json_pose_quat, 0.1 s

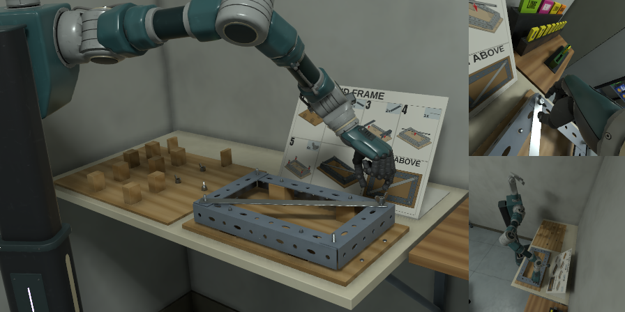R 113 -732 107, -2 0 -100, -37 -93 1, 20, tips 15 23 124, 15 72 125, 6 44 73, -10 42 63, -21 39 57. Base. Camera -1122 -646 633, 92 17 -34, 15 -99 -7
{"arm": {"position": [0.113, -0.732, 0.107], "rotation": [0.002, 0.983, -0.186, -0.007], "gripper": 0.020, "thumb": [0.015, 0.023, 0.124], "index": [0.015, 0.072, 0.125], "middle": [0.006, 0.044, 0.073], "ring": [-0.010, 0.042, 0.063], "little": [-0.021, 0.039, 0.057]}, "base": [0.000, 0.000, 0.000]}

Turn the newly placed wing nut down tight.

{"arm": {"position": [0.116, -0.724, 0.108], "rotation": [0.003, 1.000, 0.001, -0.006], "gripper": 0.021, "thumb": [0.015, 0.022, 0.124], "ring": [-0.010, 0.042, 0.065], "little": [-0.021, 0.039, 0.059]}}
